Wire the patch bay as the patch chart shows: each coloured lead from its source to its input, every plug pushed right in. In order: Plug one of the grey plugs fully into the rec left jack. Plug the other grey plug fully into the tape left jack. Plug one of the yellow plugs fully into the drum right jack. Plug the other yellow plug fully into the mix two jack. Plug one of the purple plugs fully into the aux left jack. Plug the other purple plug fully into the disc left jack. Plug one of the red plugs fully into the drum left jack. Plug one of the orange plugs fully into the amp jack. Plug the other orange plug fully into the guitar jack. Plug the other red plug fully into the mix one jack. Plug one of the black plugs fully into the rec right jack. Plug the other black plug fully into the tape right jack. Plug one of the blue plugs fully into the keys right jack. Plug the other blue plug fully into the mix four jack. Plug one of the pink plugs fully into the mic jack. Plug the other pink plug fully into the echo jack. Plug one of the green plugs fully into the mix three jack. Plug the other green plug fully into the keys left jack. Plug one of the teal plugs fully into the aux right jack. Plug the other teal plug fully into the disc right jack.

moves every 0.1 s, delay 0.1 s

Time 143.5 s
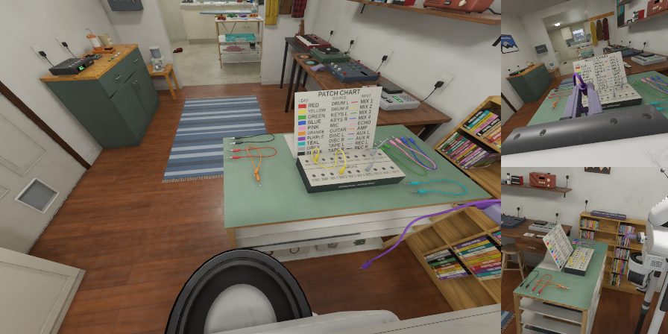C548 R603566283486506599599500514013e562637233

R543542522481501497500e513481489
R540539531479501497500e516475485
R538535537478502497500e519470489
R534530546480501497500e521469502
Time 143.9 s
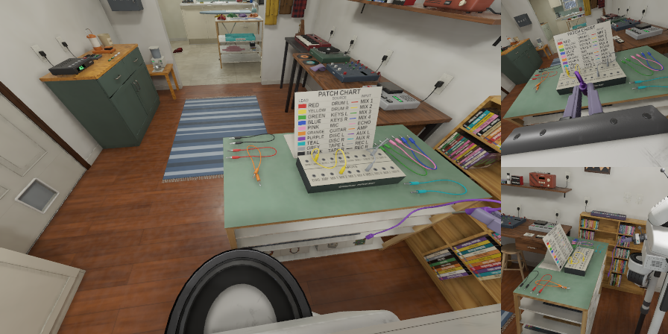C548 R621584291487533593599501514013e567630230

R529524551483501497500e520471515
R523517557489501498500e517476526
R518511561493501498500e514480531
R514508564496501499500e512481535
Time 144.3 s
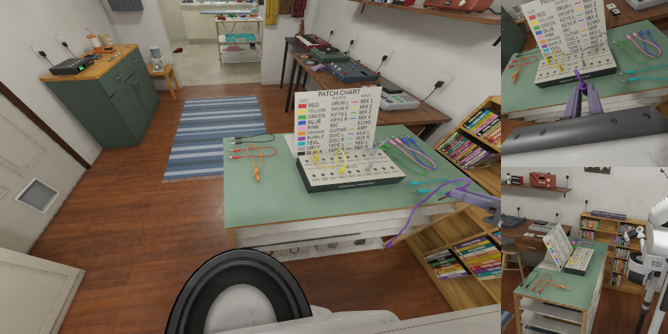C548 R635595315489556582599501513013e577616238

R511506566497501499500e510481537
R509506566498501499500e509479538
R508508565498501499500e505482545
R508515562498501499500e501485546
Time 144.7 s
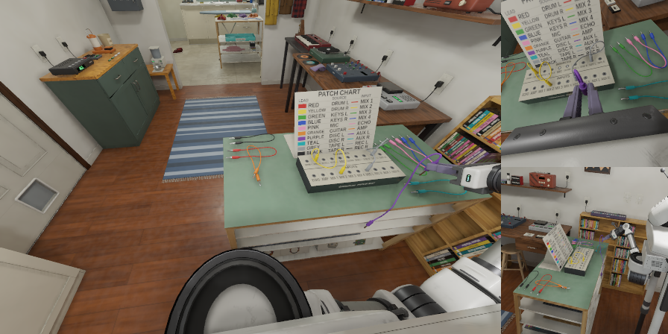C548 R640598341489560580599501513013e581607254

R506524557498501499500e499488540
R505532543498501499500
R503535530
R501535517499500500500
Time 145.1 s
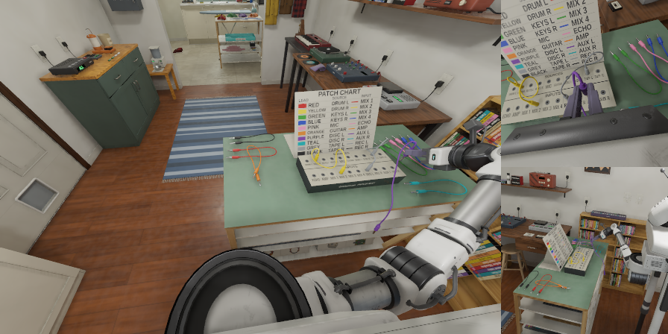C548 R643607360490562578599500512013e580604266

R500530508499500500500
R500521502
R500514500
hold
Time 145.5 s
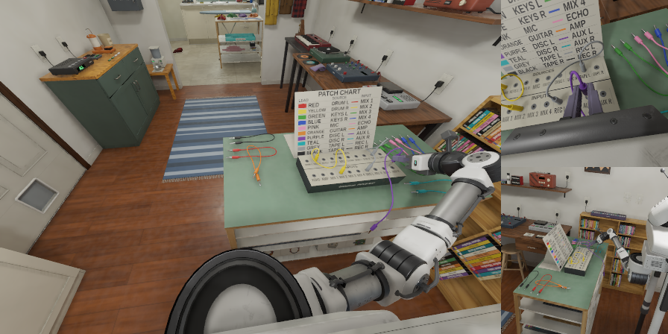C548 R643620364490563577599500512013e578608269

R500502500
hold
hold
hold
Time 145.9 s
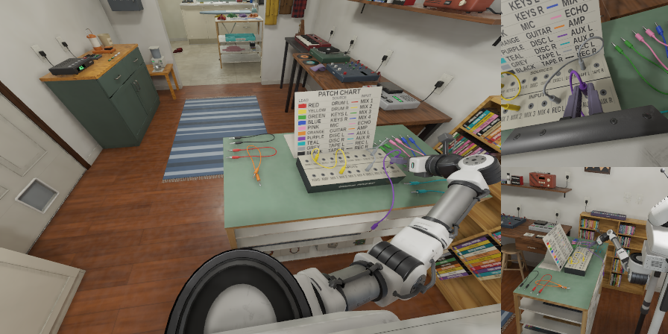C548 R643621364490563577599500512013e578608269

hold
R500499500
hold
R500499500
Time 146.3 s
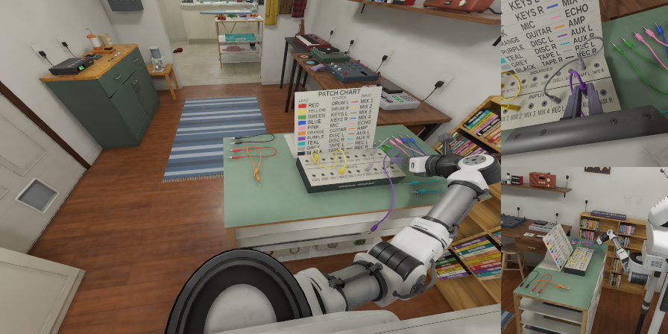C548 R643621364490563577599500512013e578608269

hold
hold
hold
hold
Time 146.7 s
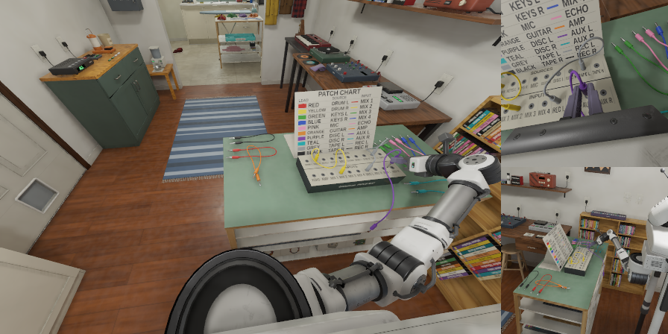C548 R643621364490563577599500512013e578608269

hold
hold
hold
hold
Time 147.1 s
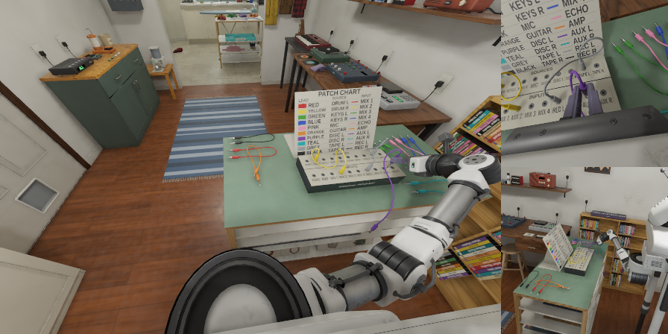C548 R643621364490563577599500512013e578608269

hold
hold
hold
hold
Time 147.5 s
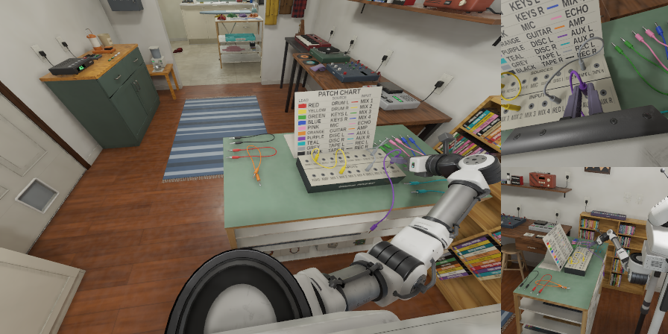C548 R643621364490563577599500512013e578608269

hold
R500502500
R499504499501500500500
R498505499
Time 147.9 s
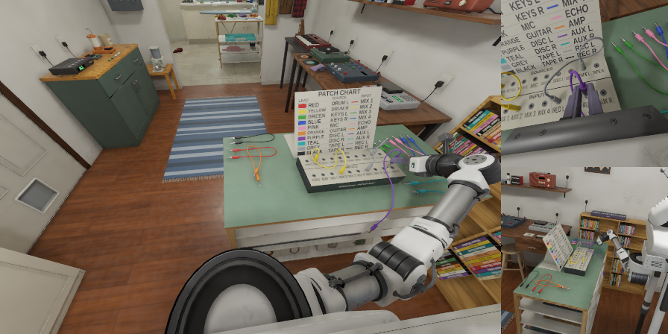C548 R643621364490563577599500512013e577609269

R498505500501500500500
R499504501
R500504502
R500503504
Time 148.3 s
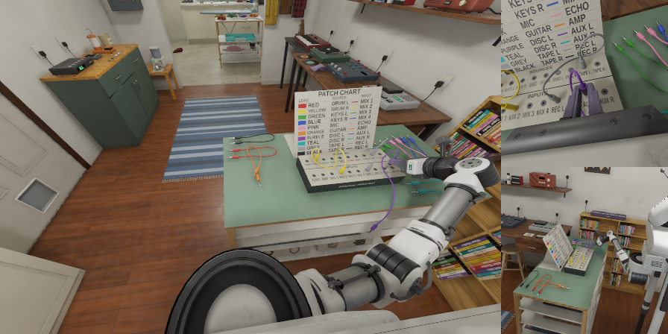C548 R642623364490562578599500512013e577611268

R500503504
R500503503
R500504501
R500505500
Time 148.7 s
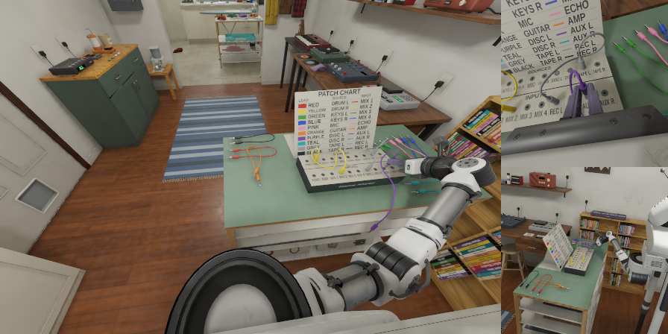C548 R642625365490562578599500512013e577610269

R500505499
R500506499
R500506500
R500506500
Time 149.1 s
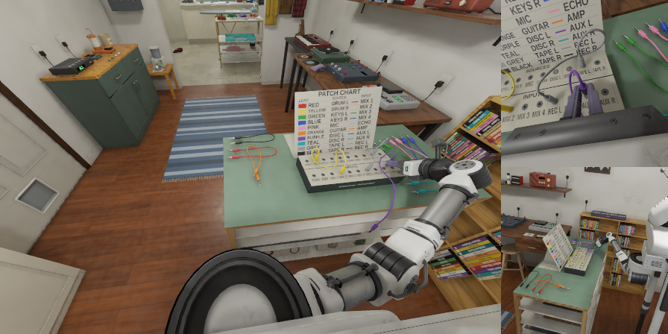C548 R642627365490562578599500512013e576612269

R500508500
R500510500
R500510500
R500509500
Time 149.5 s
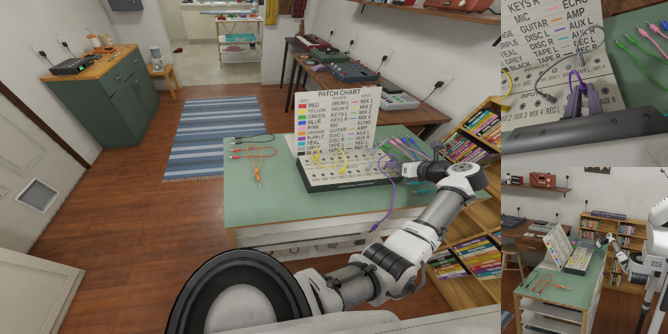C548 R642629365490562578599500512013e576613269

R500511500
R500513500
R500514500
R500516500
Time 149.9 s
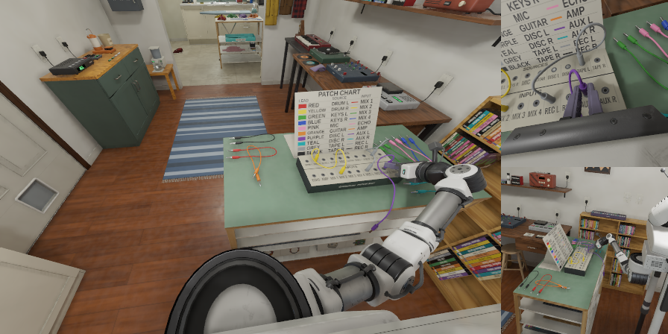C548 R642629366490561579599500512013e576613269

R500515500
R500511500
hold
hold
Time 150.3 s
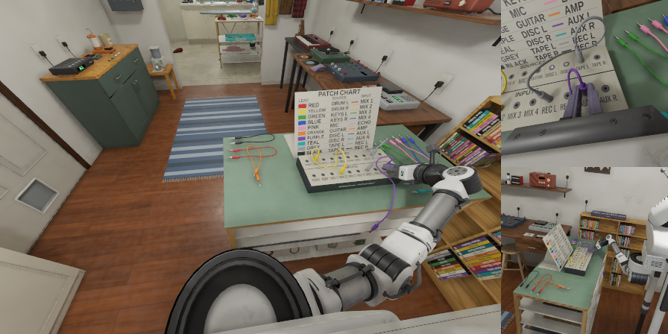C548 R642632366490561579599500512013e575614269

R500504500499500500500e501499497
R500501500500500500510
R500501500500500500509
hold
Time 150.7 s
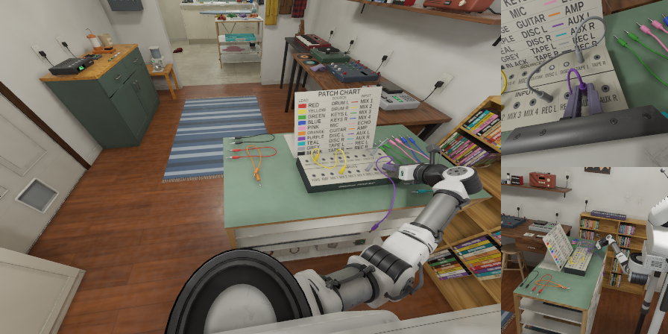C548 R642632366490561579599500512013e575614268

hold
hold
R500499500
R500499499
R501496496
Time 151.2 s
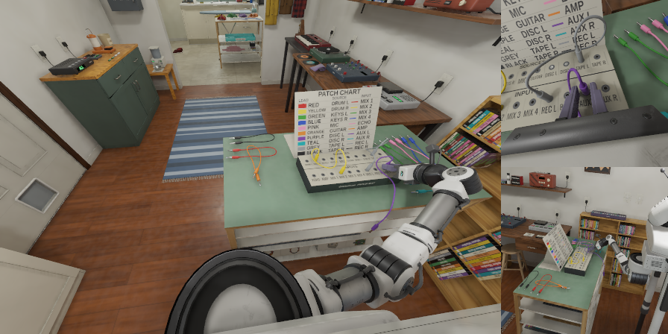C548 R642632365490561579599500512022e575614268

R501492491
R502483482
R504475472500500500509
R504469461499500500500
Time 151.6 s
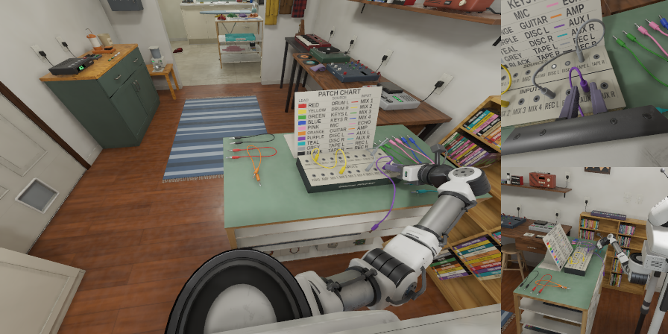C548 R642628361491561579599500512022e576614265

R503468453498500500500
R502477446497500500500e504500468
R501490443495500500500e502502466
R501510446495499500500e497509468
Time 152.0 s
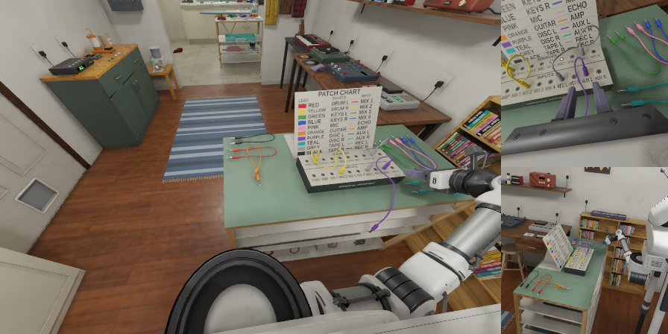C548 R644616343491563577599499511031e578614254

R500527453495499500500
R500544463494499500500
R500554472494500500500
R500561481494500500500
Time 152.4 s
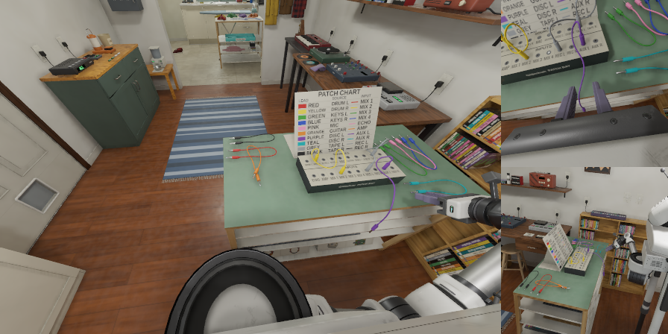C548 R644629321491569572599500512031e573623242

R500563486495500499500e487521493
R500564490495500499500
R500564491494500499500
R500561494494500500500
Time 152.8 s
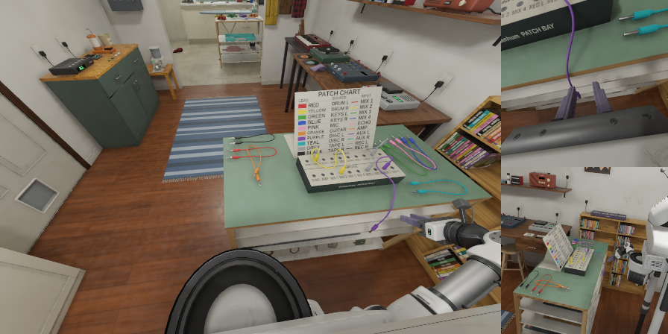C548 R644655315492574566599500512031e568632240

R501556496495500500500
R500543497497500499500
R500528498
R500513499
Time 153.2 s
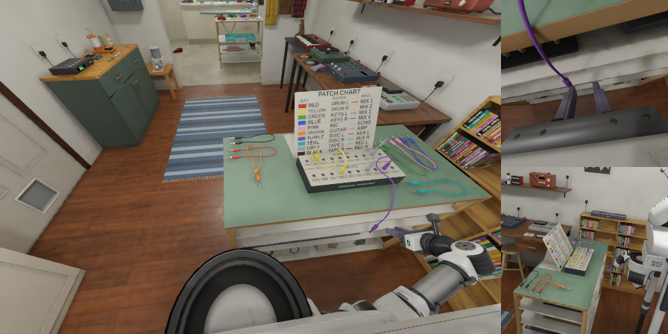C548 R644675314492578562599500513031e566635242

hold
R500500500
R500500500499500500500
hold
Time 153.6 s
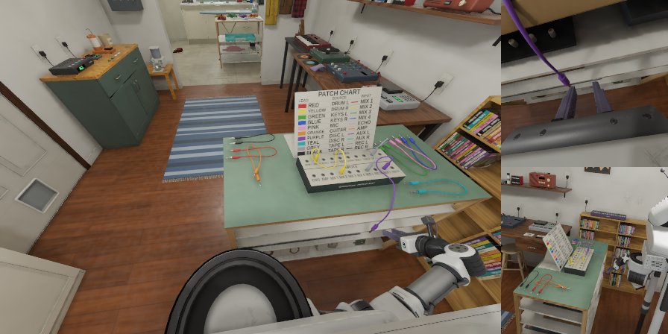C548 R644678313492578562599500512031e565635243

hold
R496499499e498502495
R491498499e494506492
R485498499
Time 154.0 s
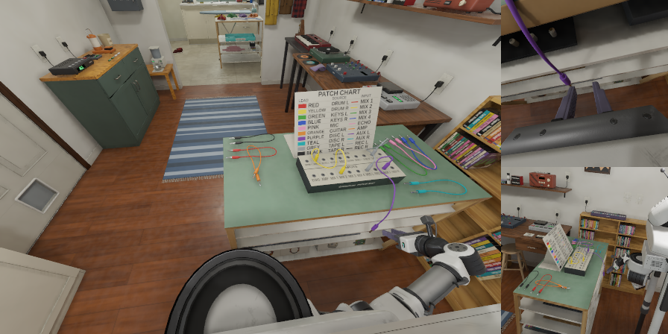C548 R643678313492579561599500512031e565635242

R481499502
R482502504
R485504507
R491505509
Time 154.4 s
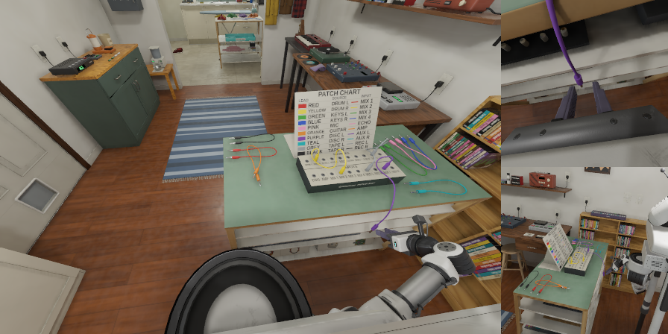C548 R636678314493579561599500512031e560641240

R496506510
R498505508
R499503504
R500501502
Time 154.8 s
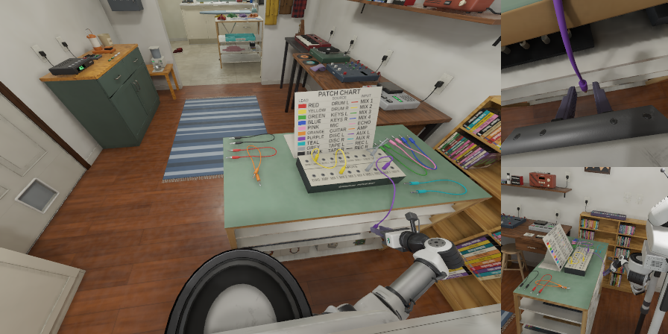C548 R634680318492579561599500512031e558642241

hold
hold
R500500500500500500470
hold
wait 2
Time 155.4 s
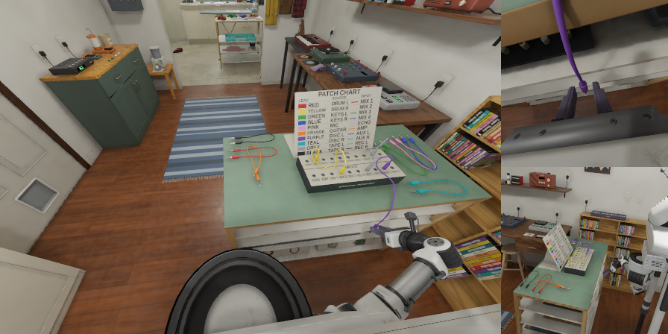C548 R634680318492579561599500513025e558642241

hold
hold
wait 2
R500496496
R501490493
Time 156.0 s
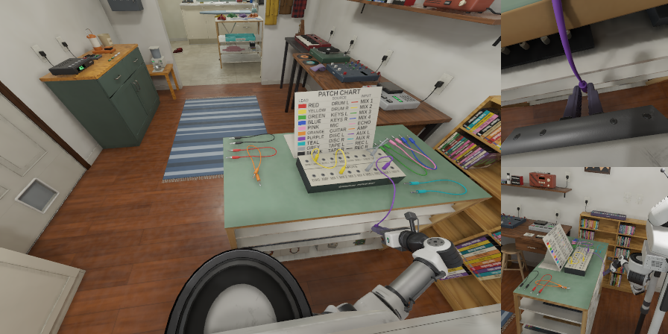C548 R634680318492579561599500513013e558642241

R502479491501501500500
R501468491
R501454495502501500500e508491492
R501444500503501501500e512486493
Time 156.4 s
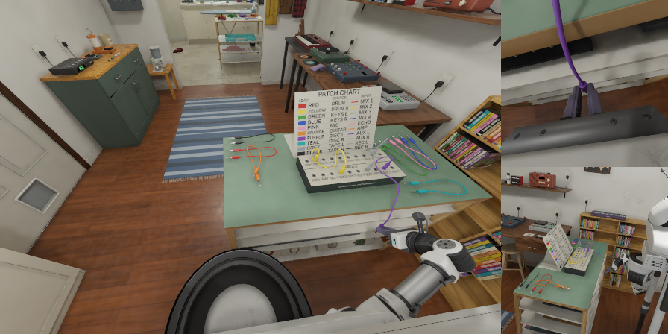C548 R634672315493578562599500511013e559642239

R500438505503501501500e515484497
R500436508503501501500e516482501
R499435511503501500500e517479503
R499435513504501500500e518476505
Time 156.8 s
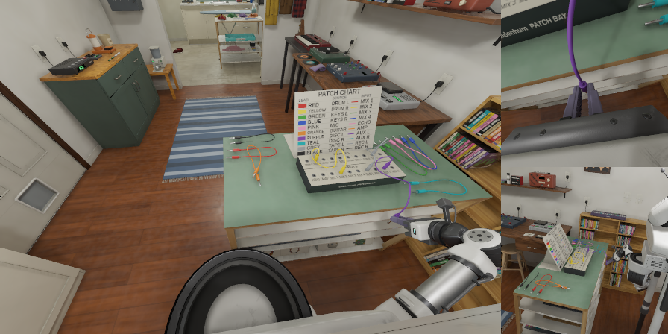C548 R634647316494576565600500509013e565635238

R499436514504501501500e519474507
R498437517503501501500e520471510
R497438520503501500500e520469512
R496440525503500500500e518467516
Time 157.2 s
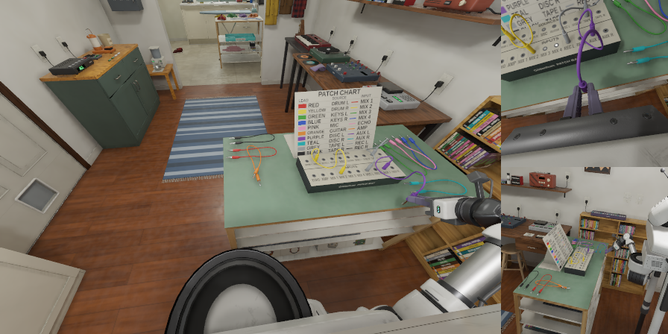C548 R634616323495572569600500508013e575621242

R496445531e517465521
R494450538502500500500e514466525
R491462546502500500500e510472530
R489473554503499500500e505478533
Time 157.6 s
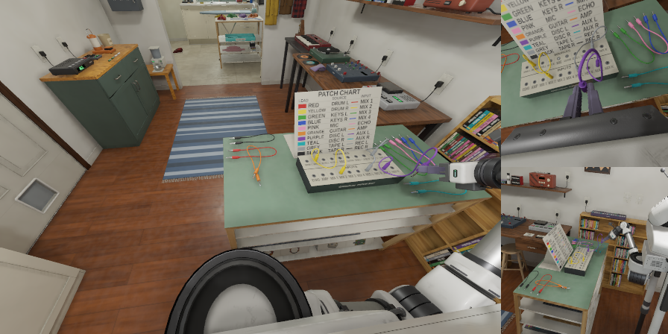C548 R632596335494571571600500508013e580610249

R488487560e501483536
R487496562502499500500e498486537
R485507561502498500500e495492536
R484516558
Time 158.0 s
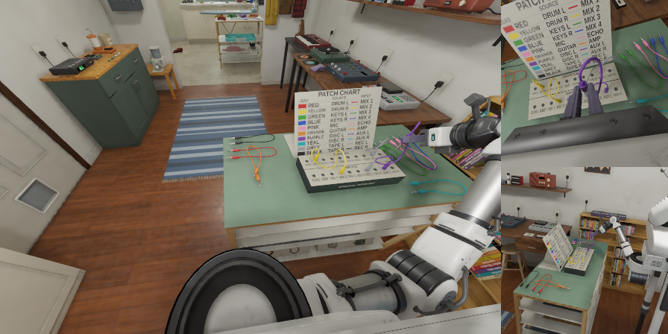C548 R627589363492568573600501510013e581600268

R486529546501499499500
R490541532501499499500
R495549517
R498550507
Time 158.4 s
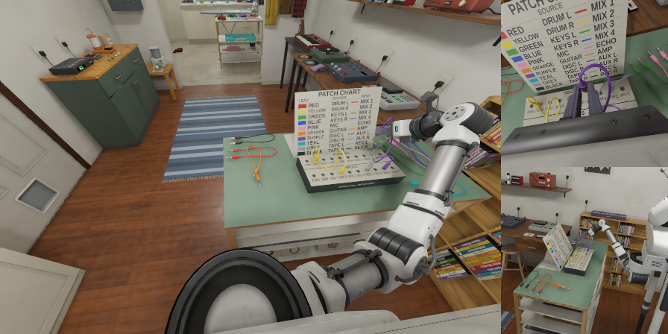C548 R622600379491568573599500512013e577604275

R499544501e493524493
R500534499
R500522499
R500514500
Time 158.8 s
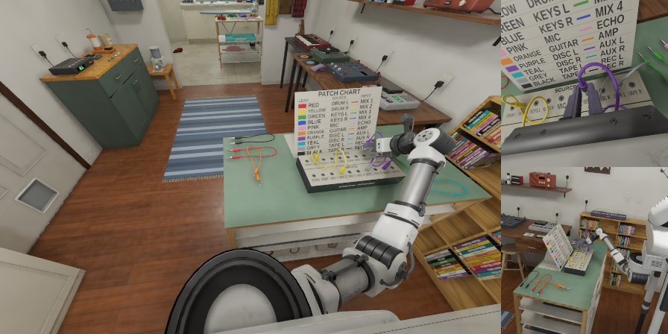C548 R621619381491567573599500512013e574615273

R500507500
hold
hold
hold
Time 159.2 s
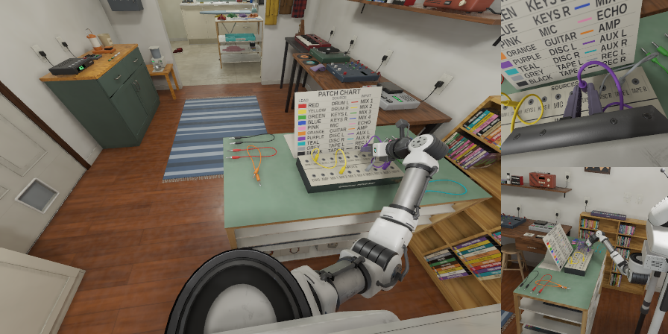C548 R621622381491568573599500512013e573616273

hold
R500501500
R500504500498500500500
R500506500
R500505501
R500505502
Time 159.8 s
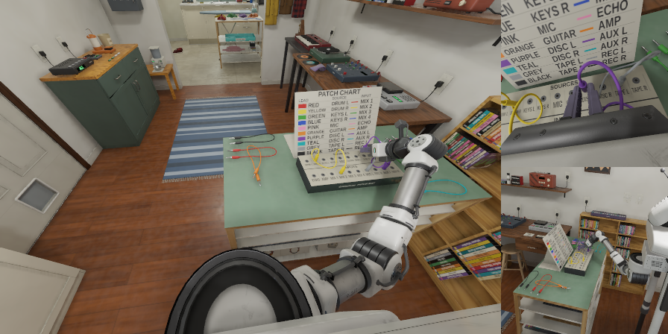C548 R621623381491569572599500512013e573615274

R500504504
R499503504
R499502503
R500503502
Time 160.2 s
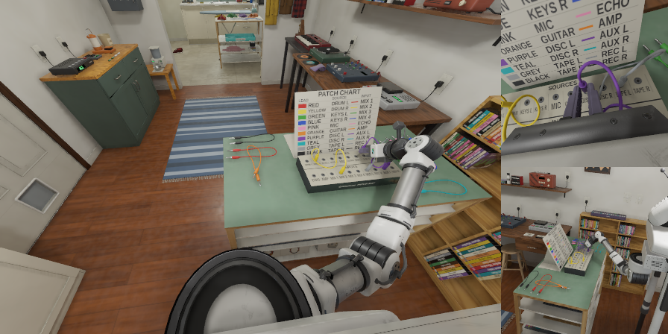C548 R621625382491569572599500512013e573616275

R500505501
R500505499
R500507499
R500506499
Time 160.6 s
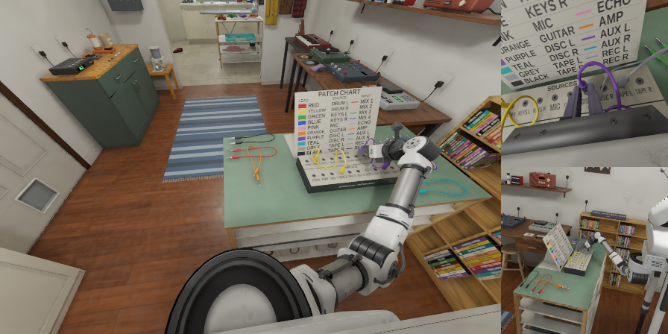C548 R621627383491569572599500512013e572617275

R501506500
R501507500
R501510500
R501512500
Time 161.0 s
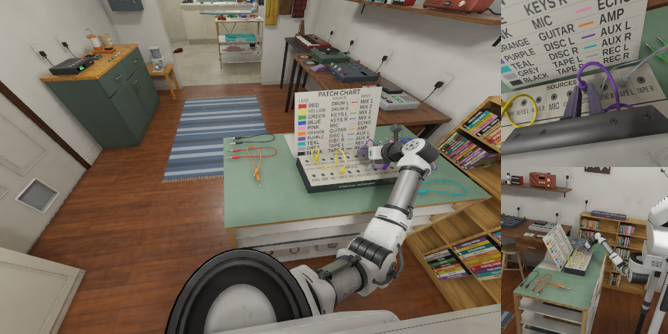C548 R621628383491568573599500512013e572618275

R501514500
R501517500
R501519500
R501521500
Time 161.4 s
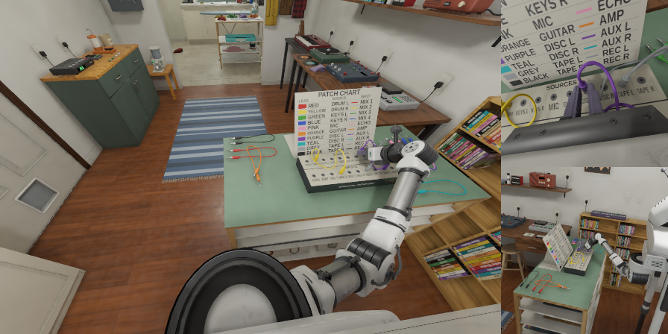C548 R621628383491567574599500512013e572619275

R501521500
R501521500
R501520499
hold
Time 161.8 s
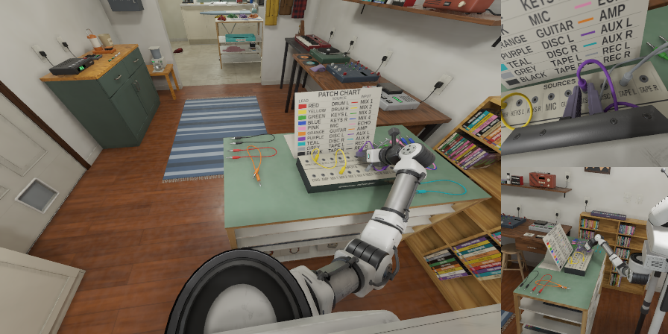C548 R621631383491567574599500512013e571620274

R501513499
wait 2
R501514498
R501516498
R501518498
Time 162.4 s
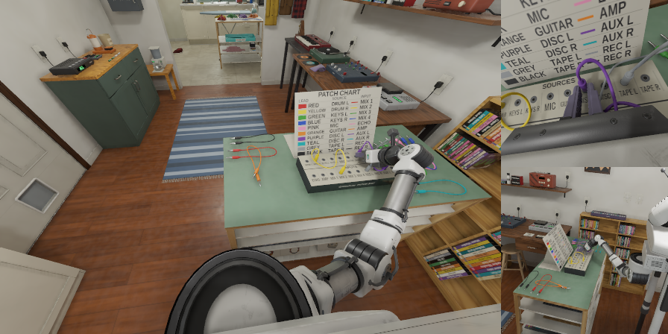C548 R621632383491567574599500512013e571620275

R501520499
R501518499
R501517498
R501516498
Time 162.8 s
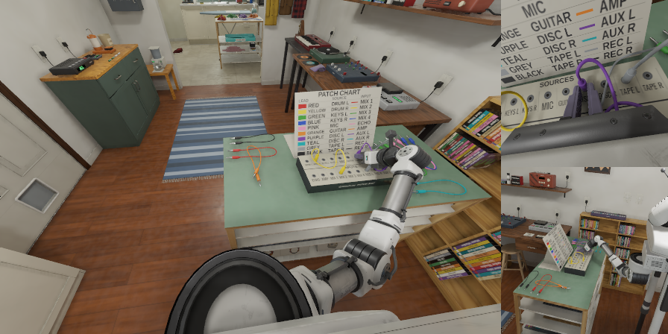C548 R621634383491568573599500512013e571620275

hold
hold
R501511500
R501507501497501501510
R501507501498501500509
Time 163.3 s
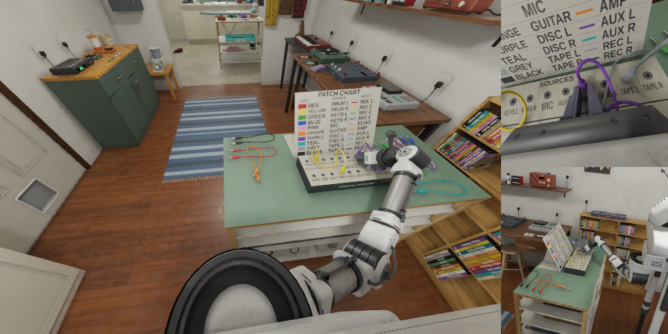C548 R621634383491568573599500512013e570621275

R501506501499500500500
hold
hold
R500501498
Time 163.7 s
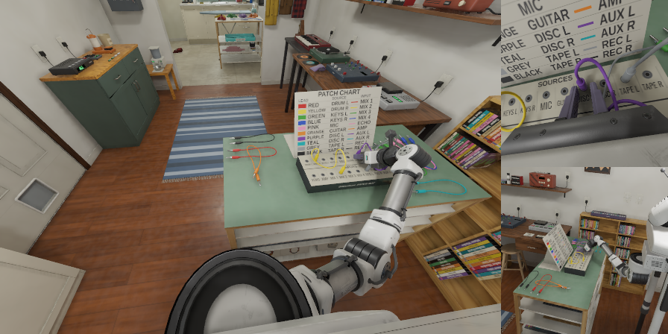C548 R621634383492569572599500512022e571620275

R500496494
R501486486
R503475478
R504465470
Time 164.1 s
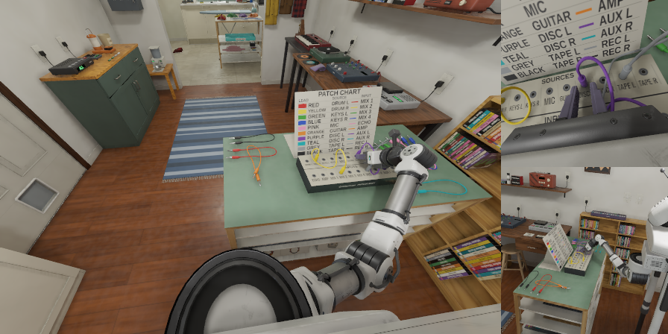C548 R621631379491569572599500512022e571620273

R505459465500500500508
R505454466e512486482
R506451471e514479486
R508452481e514472495
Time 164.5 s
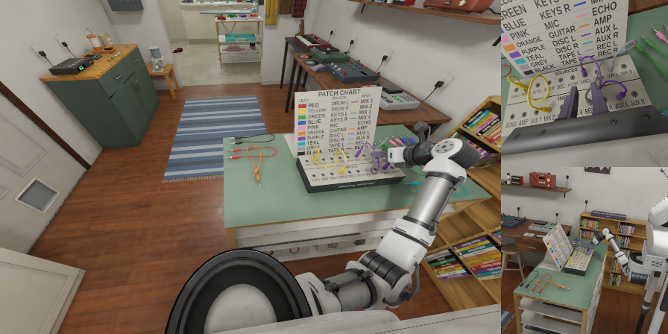C548 R624610364492569572599500511030e576615264

R511456490
R511467496500500501500
R510480499
R506491501
